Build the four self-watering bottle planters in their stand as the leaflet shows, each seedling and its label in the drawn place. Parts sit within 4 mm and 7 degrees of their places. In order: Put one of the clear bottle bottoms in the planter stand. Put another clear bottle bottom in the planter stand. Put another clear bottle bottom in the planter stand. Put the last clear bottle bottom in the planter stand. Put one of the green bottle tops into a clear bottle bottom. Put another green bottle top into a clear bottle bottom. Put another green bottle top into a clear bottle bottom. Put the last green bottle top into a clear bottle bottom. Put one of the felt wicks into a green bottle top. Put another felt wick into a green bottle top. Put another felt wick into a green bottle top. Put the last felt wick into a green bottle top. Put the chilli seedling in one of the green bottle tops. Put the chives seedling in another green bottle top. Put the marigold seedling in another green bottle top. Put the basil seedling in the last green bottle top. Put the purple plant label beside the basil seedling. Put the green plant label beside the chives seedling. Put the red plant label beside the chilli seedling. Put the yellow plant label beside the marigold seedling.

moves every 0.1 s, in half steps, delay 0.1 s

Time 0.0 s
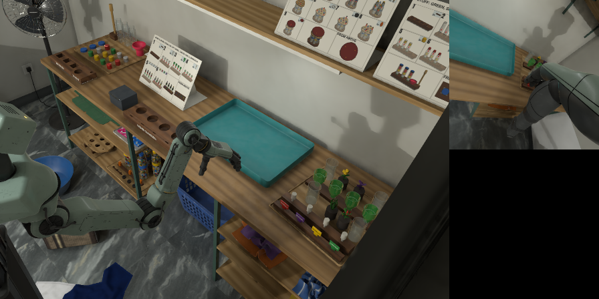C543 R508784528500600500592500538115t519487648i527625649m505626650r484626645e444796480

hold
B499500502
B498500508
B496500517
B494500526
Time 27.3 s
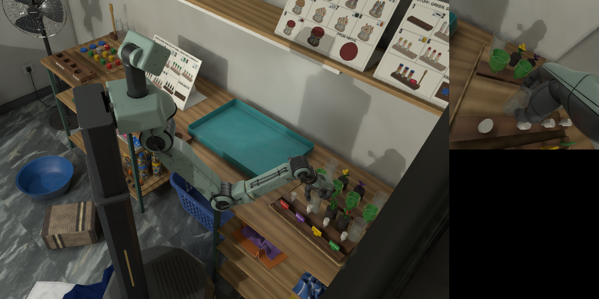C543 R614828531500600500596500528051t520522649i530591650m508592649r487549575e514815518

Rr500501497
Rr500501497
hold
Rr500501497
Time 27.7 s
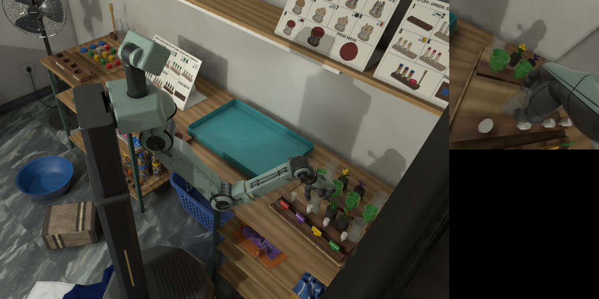C543 R614828531500600500596500528051t520522649i531591650m508592650r487550571e514815518

R499496501
R497480503
R494462511r500501498
R479452536500496500500
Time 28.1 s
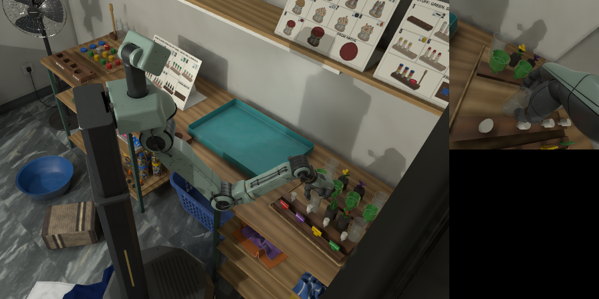C543 R614825532500600500596500528051t520522649i531591650m508592650r487551569e515814519

R462452565500494500500
R453458582499492501500
R450468587500490503500
R448476589501490501500
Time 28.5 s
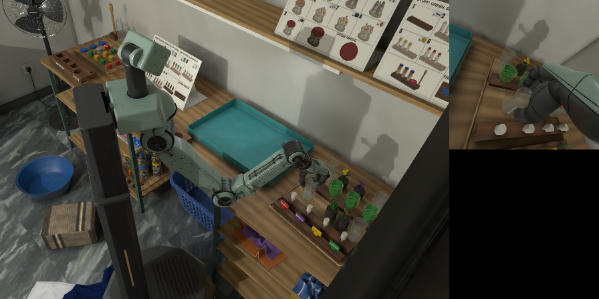C543 R607816544500600500595500531051t520522649i531591650m508592650r487551567e515814524

R448480586501492501500
R455486575501492501500
R467490558500492500500
R482496533
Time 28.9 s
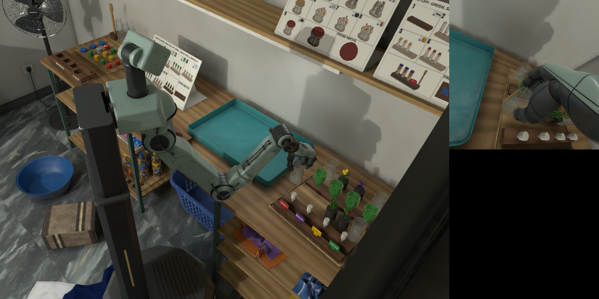C543 R595811564500600500592500538051t520522649i531591650m508592650r487551567e511816534

hold
hold
R500500497501500501500
hold
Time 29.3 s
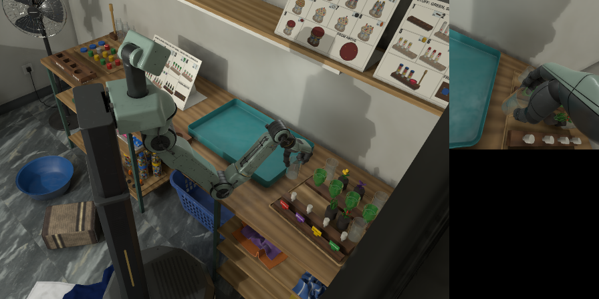C543 R593811566500600500592500539051t520522649i531591650m508592650r487551567e511816534

R497498506
R486494526500498500500
R472492553500496500500
R459494573500494500500
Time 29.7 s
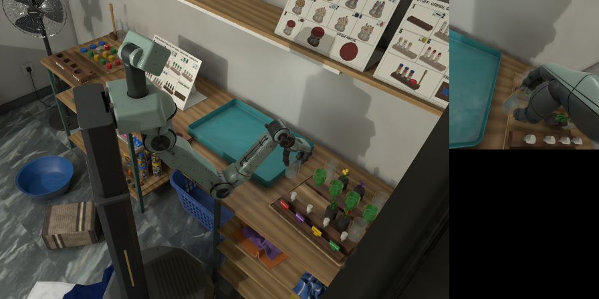C543 R591810570500600501592500540051t520522649i531591650m508592650r487551567e510816537

R447496587499492501500
R443498591500490500500
R441500590500490500500
R439502587500490500500
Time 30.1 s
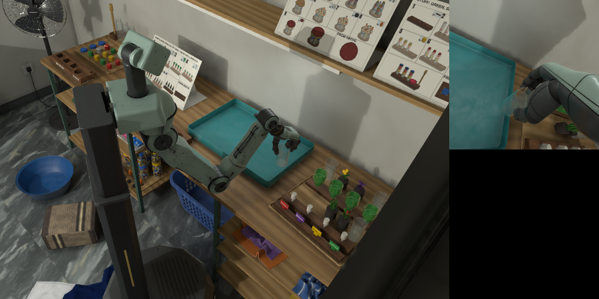C543 R581809587500600500589500545051t520522649i531591650m508592650r487551567e506817544

R436502587501490501500
R433504584501490501500
R432504582500490500500
R429502579500490500500
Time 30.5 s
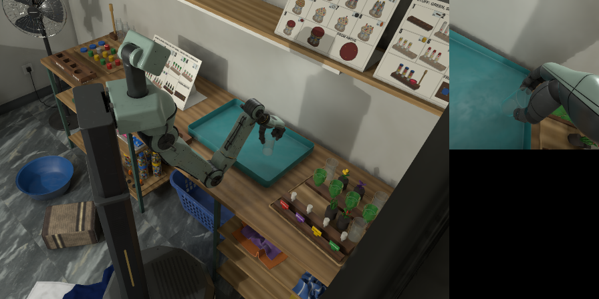C543 R564810608500600500585500552051t520522649i531591650m508592650r487551567e497818555

R428502578501492501500
R425502575501492501500
R422502575501490501500
R419500572501490501500
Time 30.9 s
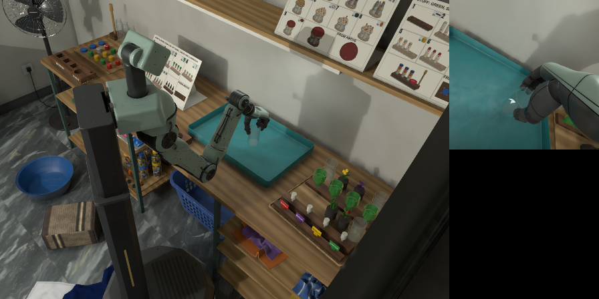C543 R550810623500600500582500557051t520522649i531591650m508592650r487551567e491818560

R419500569500490500500
R417500566500490500500
R414500563501490501500
R413498562501492501500
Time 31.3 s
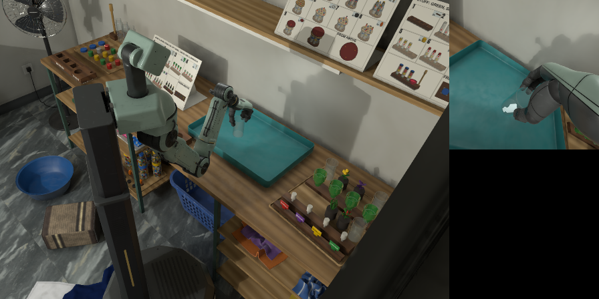C543 R529811641500600500577500564051t520522649i531591650m508592650r487551567e480817569

R410498559500492500500
R409500554501490501500
R406502551501490501500
R406500549500492500500
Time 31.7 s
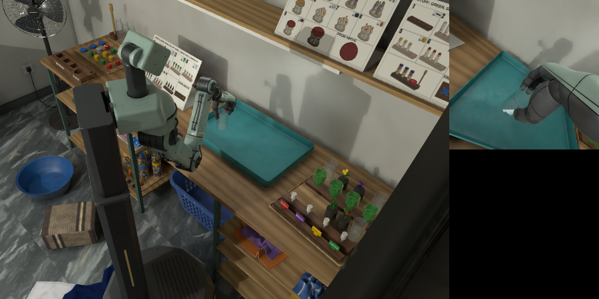C543 R508811653499600500572500569051t520522649i531591650m508592650r487551567e471816574

R403498546501492501500
R402498544501492501500
R401500540500492500500
R400502536500494500500
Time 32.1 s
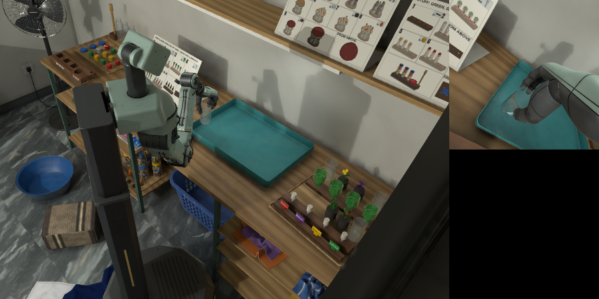C543 R486810663500600500568500573051t520522649i531591650m508592650r487551567e460814579

R400500533501494501500
R397500530501492501500
R396500526501494501500
R394502521501494501500
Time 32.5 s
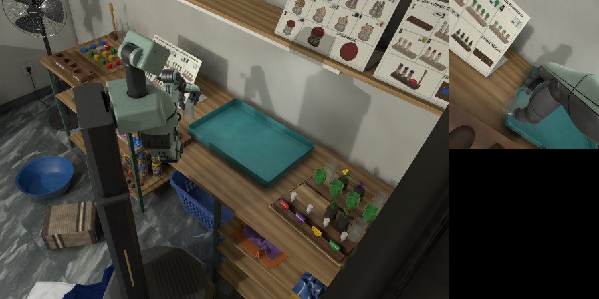C543 R463811670500600500565500576051t520522649i531591650m508592650r487551567e449812582

R395502518500492500500
R395504516500492500500
R395508513501494501500
R396512509501492501500
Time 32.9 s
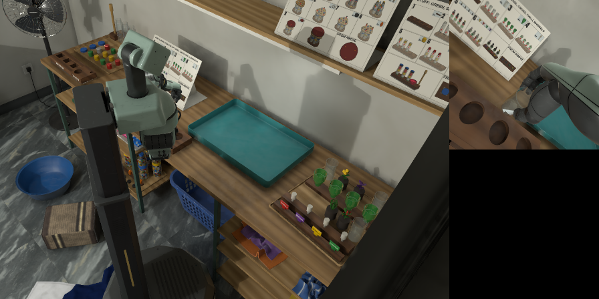C543 R442811674500600500561500579051t520522649i531591650m508592650r487551567e441810583

R401514507500492500500
R418514505501494501500
R442514502501496501500
R472508499
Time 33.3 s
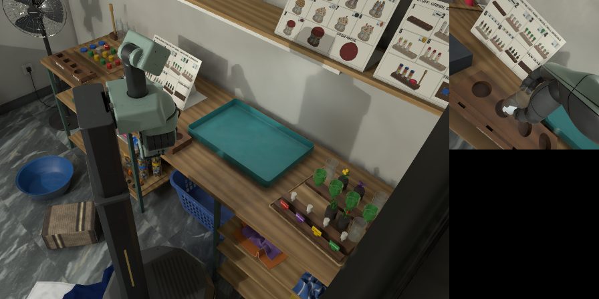C543 R419815675500600501557500582051t520522649i531591650m508592650r487551567e430808582

hold
hold
hold
R500500500
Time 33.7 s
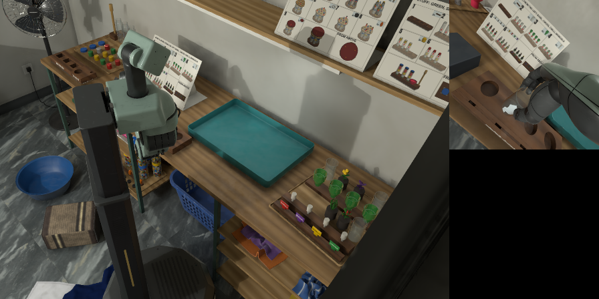C543 R417816675500600501556500583051t520522649i531591650m508592650r487551567e429808582

hold
hold
R507502502
R514504503499498499500
R515510502
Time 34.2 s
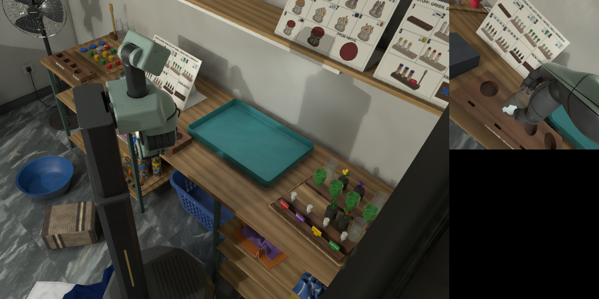C543 R419816676500600500556500583051t520522649i531591650m508592650r487551567e430809582

R513516502
R506522500
R500528500
R500530500
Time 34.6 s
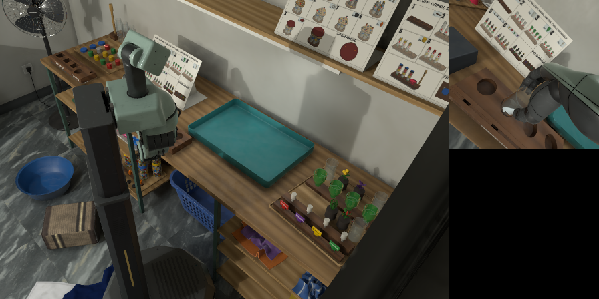C543 R420821676500600500556500583051t520522649i531591650m508592650r487551567e432810580

R500528500
R501518499
hold
R500498500
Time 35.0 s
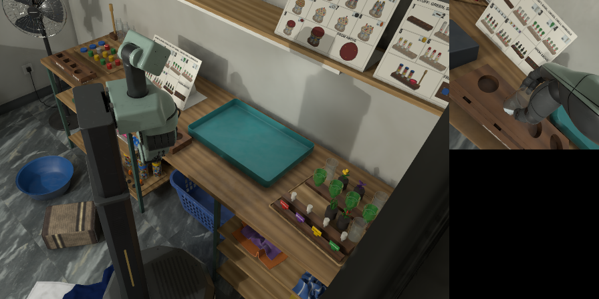C543 R420825676500600500556500583051t520522649i531591650m508592650r487551567e432812579

hold
Rt501510499i499495500m500495499
Rt500503500i500498500m500498500
R500500500499502501500t500499500i500501500m500501500
hold
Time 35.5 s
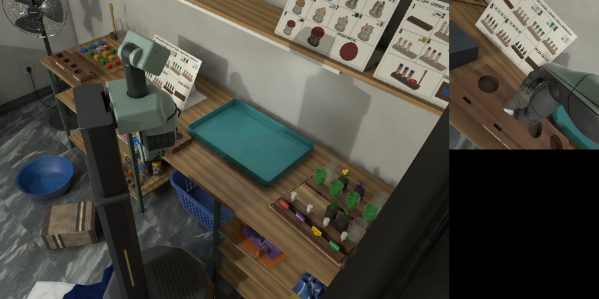C543 R420825676500600500556500583052t520521649i531591650m508592650r487551567e432812579

Ri500501500m500501500
Rt500499500i500501500m500501500
Rt500497500i500503500m500503500
Rt500493500i500506500m500507500r500499504
Rm500505500r500499506
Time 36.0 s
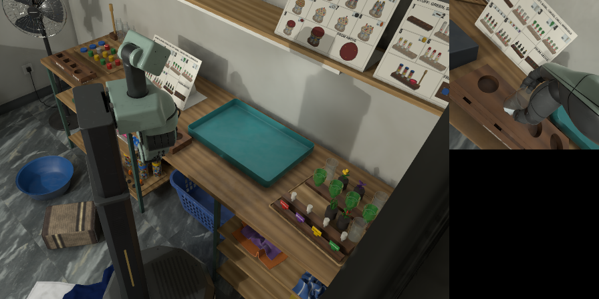C543 R420825676500600499556501583060t519517649i531595650m508596650r487551568e432811579

Rt500496500r500499506
Rt500499500r500499507
R501494499i500501500r500499506
R501470499t500498500i500503500m500502500r500499505
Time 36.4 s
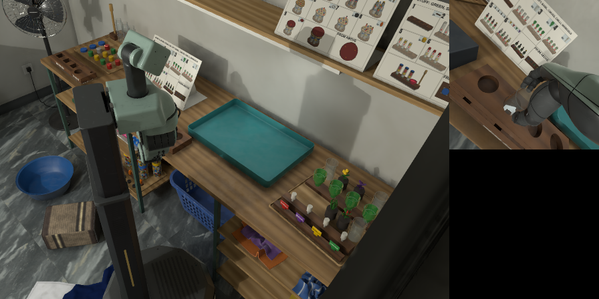C543 R420825676500600499556501583067t519513649i531599650m508599650r487549577e432811579

R509446498
R544450489500502500500r500499501
R582468479500504500500
R602484474500506500500
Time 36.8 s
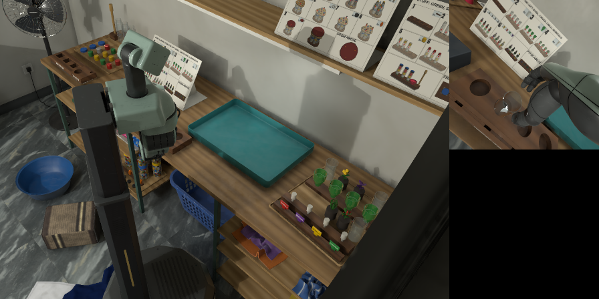C543 R430815674500600500558500582070t519511649i531601650m508601650r487548579e436811581

R606492473499506499500
R603496473499506499500
R603496473499506499500
R603496473499508499500
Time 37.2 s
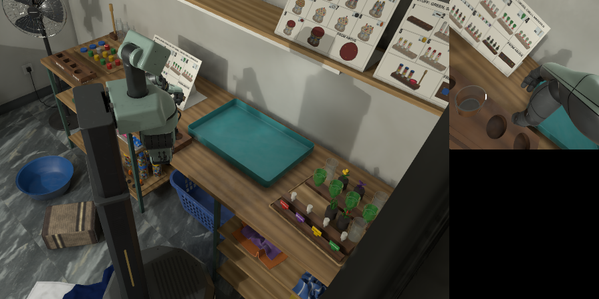C543 R453814668500600500561500579071t519511649i531601650m508601650r487548579e447815579

R603494473500508500500
R606494473500506500500
R604492474499506499500
R603492473499508499500
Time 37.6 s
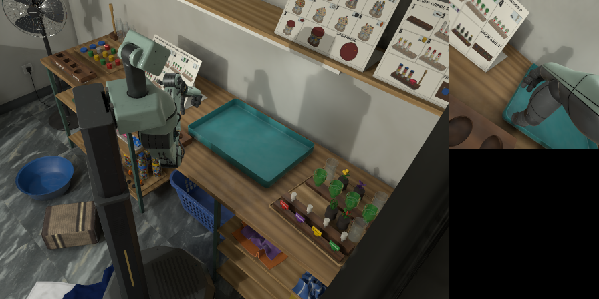C543 R477812662500600500565501576071t519511649i531601650m508601650r487548579e457816577

R603490473500508500500
R603490473500506500500
R603490473499506499500
R602490472500508497500
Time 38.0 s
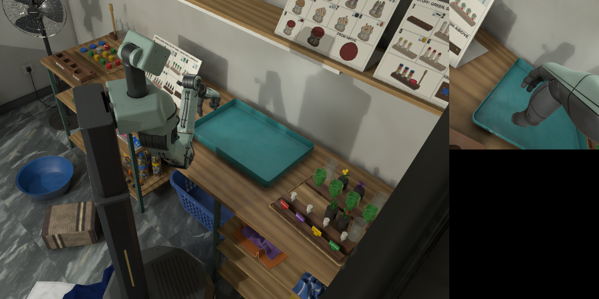C543 R500810656499600499569501572071t519511649i531601650m508601650r487548579e469816575

R602488472501508499500
R603488470500506500500
R603488470499506499500
R603490470500508497500
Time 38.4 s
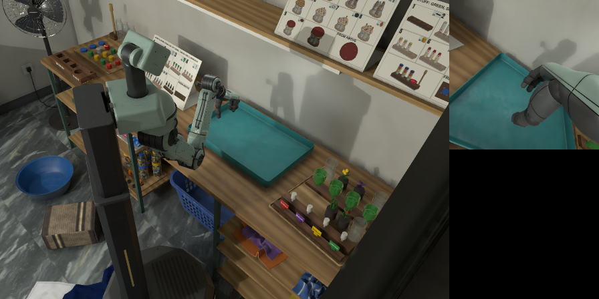C543 R523808650499600499573501569071t519511649i531601650m508601650r487548579e480814574

R602488469501508499500
R600488467500506500500
R600490467499506499500
R600490467500508497500
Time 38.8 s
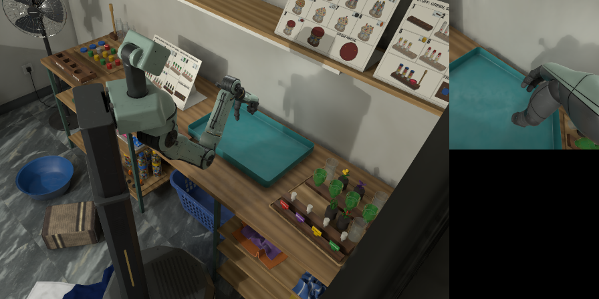C543 R546805643499600499576501565071t519511649i531601650m508601650r487548579e492810572

R593490468501508499500
R557494480
hold
hold
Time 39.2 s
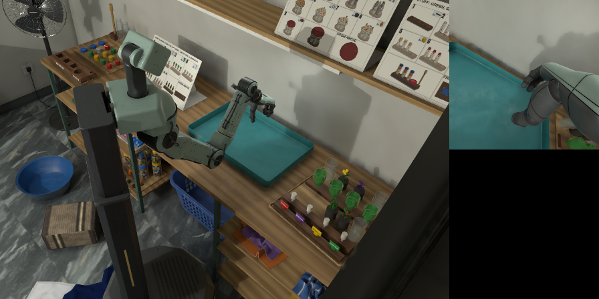C543 R559804639499600500578501562071t519511649i531601650m508601650r487548579e499808571

hold
R500500500
hold
hold
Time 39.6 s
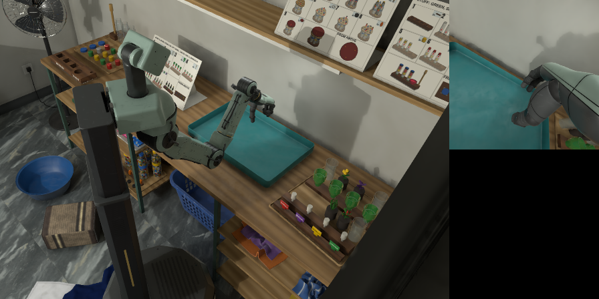C543 R559804639500600500578500562071t519511649i531601650m508601650r487548579e499808571

R500500500
hold
hold
R545496483500504500500
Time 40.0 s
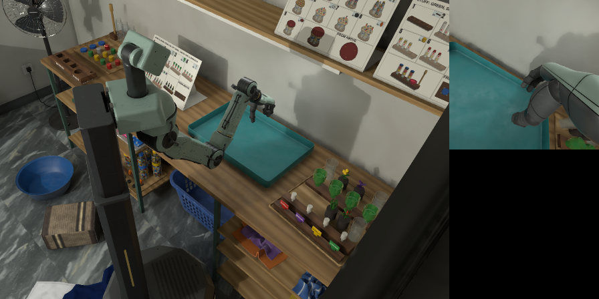C543 R559804639500600500578500562071t519511649i531601650m508601650r487548579e499808571

R588494465500506500500
R604494456500506500500
R601496456500506500500
R595498453501508499500
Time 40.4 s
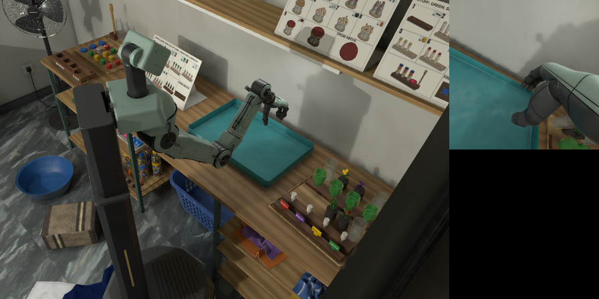C543 R580803631499600499581501559071t519511649i531601650m508601650r487548579e510803567

R594500449501508499500
R593504444501508499500
R592508440500508497500
R589514437500508497500
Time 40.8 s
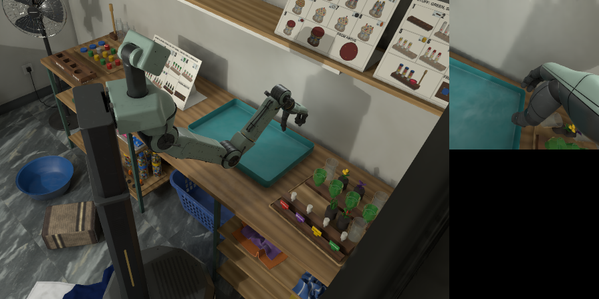C543 R601804619499600499584501554071t519511649i531601650m508601650r487548579e520798561

R585514435501506499500
R581516431501506499500
R578518428500508497500
R577520427500508497500
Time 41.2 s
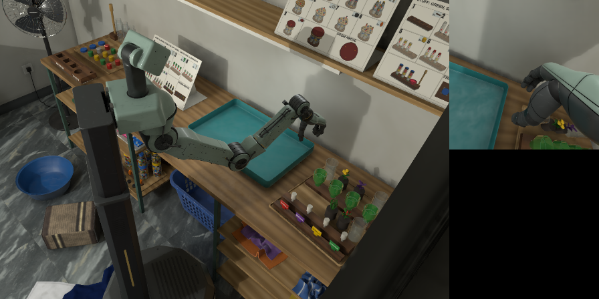C543 R619808604499600500587501549071t519511649i531601650m508601650r487548579e528793553

R575520425500506497500
R574520424499506499500
R571518426499508499500
R558514441500506497500
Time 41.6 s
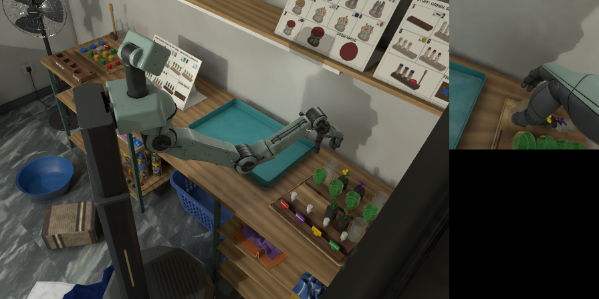C543 R634812589499600499589501545071t519511649i531601650m508601650r487548579e534789547

R540510458501504499500
R521506478
R507500493
hold
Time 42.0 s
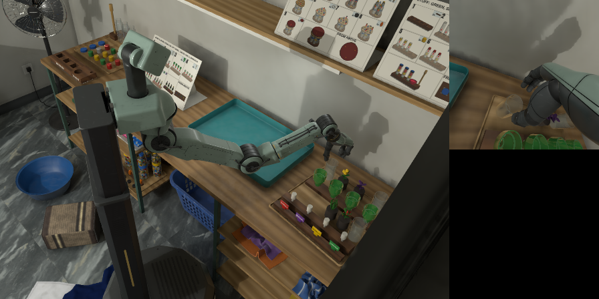C543 R642814582499600500590501543071t519511649i531601650m508601650r487548579e539784542

hold
hold
hold
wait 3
R499500501
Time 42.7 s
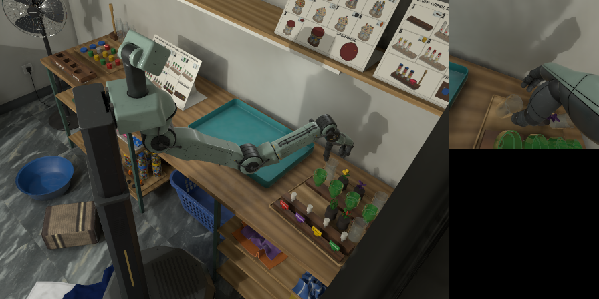C543 R642814582500600500590501543071t519511649i531601650m508601650r487548579e539785542

hold
hold
hold
R497516500
R496534501
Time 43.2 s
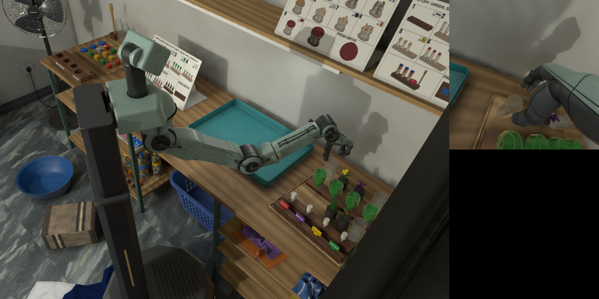C543 R642814582500600500590500543071t519511649i531601650m508601650r487548579e538786542

R497546503500500497500
R499550501t500502500i500499500m500498500
R499544499t500505500i500495500m500495500
R500532500t500509500i500492500m500491500
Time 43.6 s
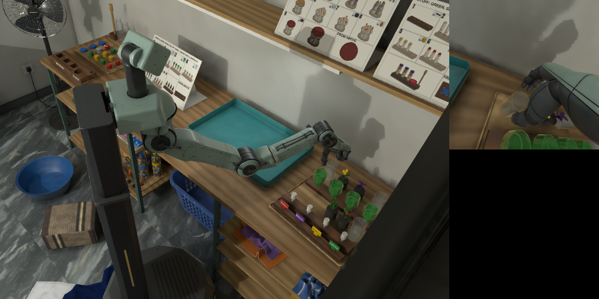C543 R641823582500600500590500543070t519511649i531601650m508601650r487548579e536789542

R500518500t500511500i500489500m500490500
R500506500t500509500i500495500m500495500
Rt500498500i499495500m500499500
Rt500501499i499499499m500498499
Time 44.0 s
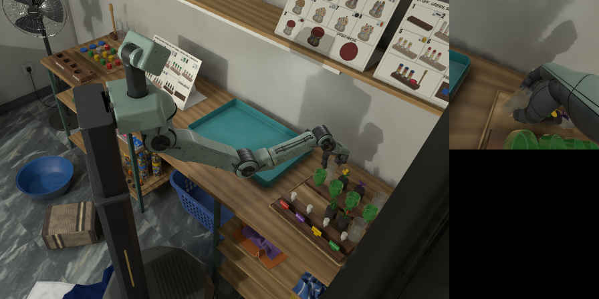C543 R641828582501600500590499543053t519520649i531592650m508592650r487548579e535791542

Rt500507499i499496499m500495499r500501498
Rt501514498i500496499m500494498r500500496
Ri500495500
Rt501513498i500494499m500493498r500500497
